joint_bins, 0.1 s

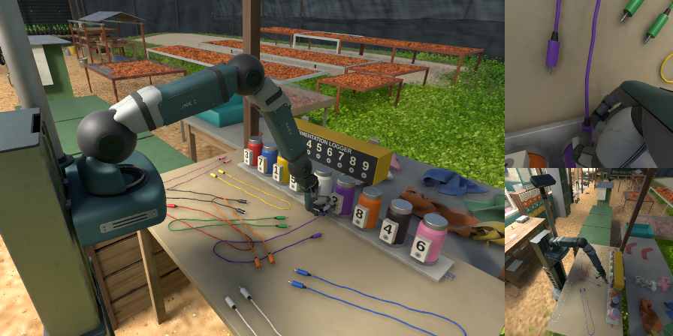R joints 2 67 86 -3 -137, 712 -53 910, 77 -44 -46, -17 55 -81, 0, tips 20 35 106, 18 59 108, 5 40 64. Torso joints 820. Base. Camera 5 -672 1540, 46 76 -46, 85 -52 0

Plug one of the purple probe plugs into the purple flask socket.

128 129 127 129 128 0 128 128 128 128 128 128 128 128 128 128 128 128 128
